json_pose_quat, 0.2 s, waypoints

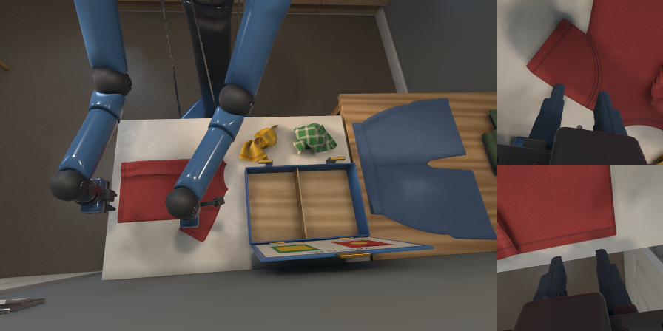R 589 -227 105, 0 0 -100, 99 15 0, 34. L 601 47 106, 0 0 -100, -99 -16 0, 34. Base. Camera 695 173 947, -32 4 -95, -10 99 7
{"right": {"position": [0.589, -0.227, 0.105], "rotation": [0.001, 0.650, 0.760, -0.002], "gripper": 0.034}, "left": {"position": [0.601, 0.047, 0.106], "rotation": [0.000, 0.762, -0.648, -0.002], "gripper": 0.034}, "base": [0.000, 0.000, 0.000]}

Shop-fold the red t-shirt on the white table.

{"right": {"position": [0.589, -0.227, 0.084]}, "left": {"position": [0.600, 0.048, 0.086]}}
